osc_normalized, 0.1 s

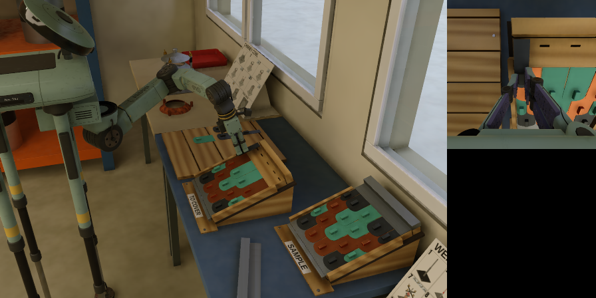R 699 -202 136, 34 -2 -94, -6 -100 0, 11. Base. Camera 169 -1491 942, 29 81 -50, 94 -34 0

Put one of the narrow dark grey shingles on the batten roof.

[0.006, -0.002, -0.014, 0.000, 0.000, 0.000, 0.99, 0.000, 0.000, 0.000]
